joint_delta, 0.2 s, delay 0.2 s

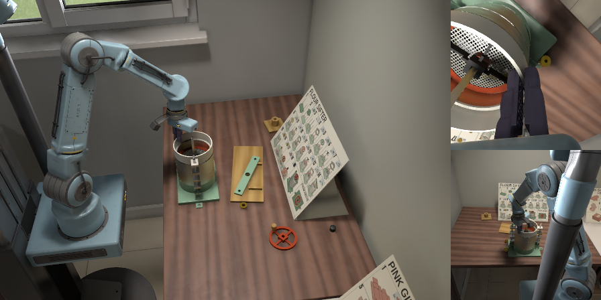R joints -55 22 -27 117 -9 60 -42, 399 211 195, -8 -12 -99, -77 64 -2, 3. Torso joints 514. Camera 468 -950 1153, 6 74 -67, 99 -12 -4

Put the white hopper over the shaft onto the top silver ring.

R501503501503504493501497
